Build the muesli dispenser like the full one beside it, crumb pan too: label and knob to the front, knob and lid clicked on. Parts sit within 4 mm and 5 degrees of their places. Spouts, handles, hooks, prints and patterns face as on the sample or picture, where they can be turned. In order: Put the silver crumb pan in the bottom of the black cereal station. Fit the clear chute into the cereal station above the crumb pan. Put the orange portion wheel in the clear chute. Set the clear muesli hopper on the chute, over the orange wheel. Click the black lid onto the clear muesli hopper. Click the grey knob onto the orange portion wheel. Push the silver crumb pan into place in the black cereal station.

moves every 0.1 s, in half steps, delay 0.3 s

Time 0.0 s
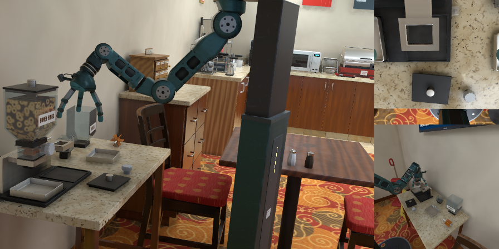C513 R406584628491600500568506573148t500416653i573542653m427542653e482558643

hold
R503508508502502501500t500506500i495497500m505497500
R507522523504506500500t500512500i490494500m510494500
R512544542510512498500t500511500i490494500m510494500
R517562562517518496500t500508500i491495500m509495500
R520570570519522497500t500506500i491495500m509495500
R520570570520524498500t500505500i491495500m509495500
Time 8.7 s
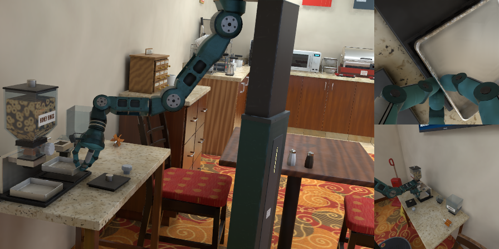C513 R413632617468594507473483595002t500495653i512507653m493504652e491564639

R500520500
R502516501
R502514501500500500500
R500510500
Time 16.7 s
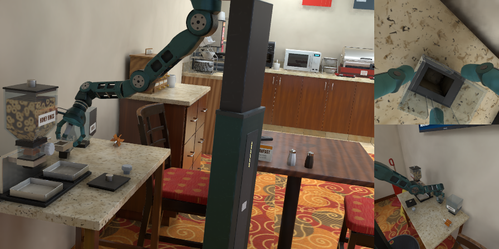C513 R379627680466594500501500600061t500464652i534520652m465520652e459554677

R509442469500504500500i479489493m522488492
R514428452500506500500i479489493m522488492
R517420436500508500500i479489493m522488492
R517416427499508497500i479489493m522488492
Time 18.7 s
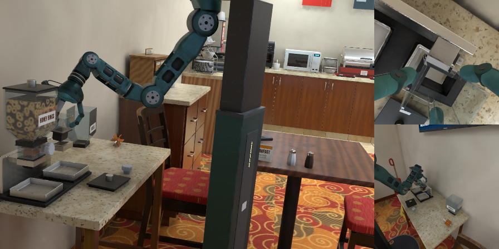C513 R391591621470595507522500598060t500465651i534520652m465520652e470564648

R495504496498502490500i477492493m524490492
R495506498499502488500i477492493m524490492
R496512498499500487500i477493493m524490492
R498518499500500491500i477493493m524490492
R500526500i477493493m524490492
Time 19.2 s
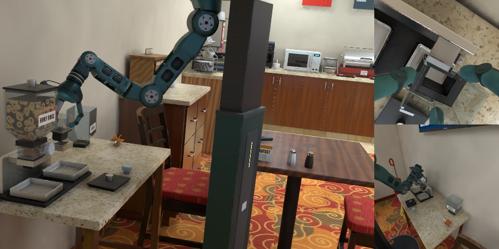C513 R390591621474596507522499597060t500465652i534520652m465520652e468563647

R502532501i477493493m524490492
R502534501i477493493m524490492
R502530501i477493493m524490492
R499522502t500511497i476493493m524490492
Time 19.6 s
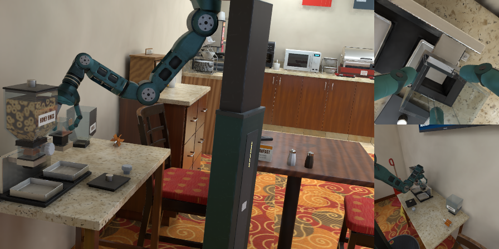C513 R390596621479598506523498597060t500465652i534520652m465520652e467562647

R500516500i476493493m525491492
R500510500i476493493m525491492
R500504500i476493493m525491492
Ri476493493m525491492
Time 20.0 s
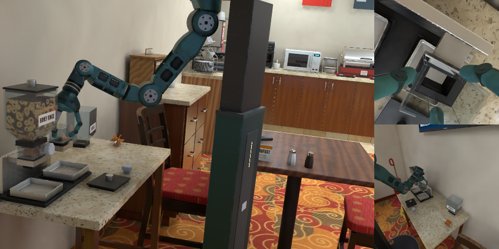C513 R390602621479598506523498597060t500464652i534520652m465520652e468563648

Ri476494493m525491492
Ri476494493m525491492
Rt500508498i482494495m519493494
Rt500503499i494498499m507497499
Rt500499500i501500500m499500500
Rt500499500
Rt500498500i501501500m499501500
Rt500498500i501501500m499501500
Rt500493500i505503500m495503500
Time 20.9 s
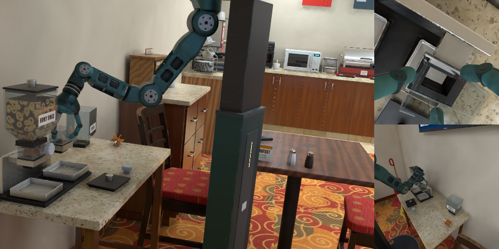C513 R390602621479598506523499597065t500463652i536521652m463521652e469563648

Rt500487500i510506500m489506500
Rt500488500m491505500
Ri505503500m496502500
hold
Rt500499501
